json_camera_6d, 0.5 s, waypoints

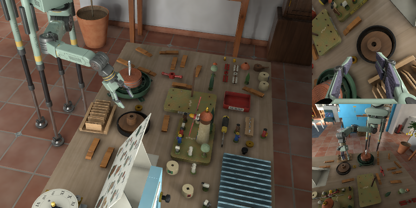R -151 -23 1718, 44 70 57, -66 68 -33, 63. Base. Camera 1251, 2 -75 -66
{"arm": {"position": [-0.151, -0.023, 1.718], "rotation": [0.613, 0.228, -0.756, -0.658, 0.677, -0.330], "gripper": 0.063}, "base": [0.000, 0.000, 0.000]}

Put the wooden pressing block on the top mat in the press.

{"arm": {"position": [-0.124, 0.033, 1.702], "rotation": [0.673, 0.107, -0.732, -0.679, 0.481, -0.554], "gripper": 0.064}, "base": [0.000, 0.000, 0.000]}
